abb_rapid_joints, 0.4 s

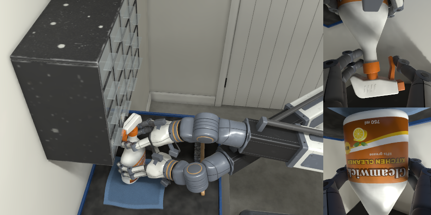R joints -38 87 259 -73 -65 -4, 793 141 1087, 85 -44 -30, 46 89 0, 92, tips 0 -57 145, 12 55 147, -12 50 146. L joints 4 103 118 21 -45 -125, 783 158 1208, 85 -20 -48, 32 93 18, 57, tips 0 39 145, 12 -37 147, -12 -34 147. Torso joints 692. Camera 627 816 1978, 7 -72 -70, -99 -11 1
T_ROB_R: MoveAbsJ [-38.0,86.6,258.5,-72.5,-65.4,-4.4], vmax, fine, tool0;
T_ROB_R: g_MoveTo 92.0;
T_ROB_R: Set_thumb [0.0,-56.5,145.4];
T_ROB_R: Set_index [11.5,54.6,146.6];
T_ROB_R: Set_middle [-11.5,50.5,146.3];
T_ROB_L: MoveAbsJ [3.9,103.4,118.3,21.3,-45.1,-125.3], vmax, fine, tool0;
T_ROB_L: g_MoveTo 57.3;
T_ROB_L: Set_thumb [0.0,39.2,145.3];
T_ROB_L: Set_index [11.5,-36.6,146.8];
T_ROB_L: Set_middle [-11.5,-33.7,146.8];
Set_torso [691.7];

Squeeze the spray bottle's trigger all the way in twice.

T_ROB_R: MoveAbsJ [-38.0,86.8,258.0,-72.4,-65.5,-4.5], vmax, fine, tool0;
T_ROB_R: g_MoveTo 77.3;
T_ROB_R: Set_thumb [0.0,-25.8,143.5];
T_ROB_R: Set_index [11.5,29.9,145.8];
T_ROB_R: Set_middle [-11.5,26.9,144.5];
T_ROB_L: g_MoveTo 26.2;
T_ROB_L: Set_thumb [0.0,7.4,137.5];
T_ROB_L: Set_index [11.5,-6.6,139.5];
T_ROB_L: Set_middle [-11.5,-5.6,139.4];
